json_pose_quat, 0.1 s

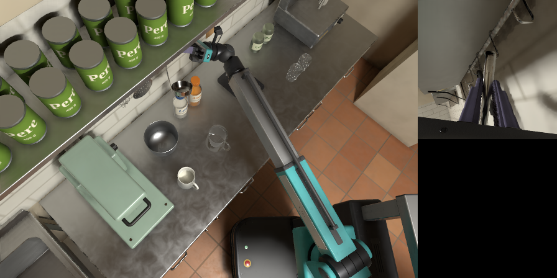R 691 -731 553, 89 18 42, 39 -79 -47, 17. Camera 627 -74 1408, -9 -34 -94, -100 3 9
{"arm": {"position": [0.691, -0.731, 0.553], "rotation": [0.311, -0.528, 0.092, -0.785], "gripper": 0.017}}

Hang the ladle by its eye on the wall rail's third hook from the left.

{"arm": {"position": [0.695, -0.738, 0.548], "rotation": [0.245, -0.530, 0.062, -0.809], "gripper": 0.000}}
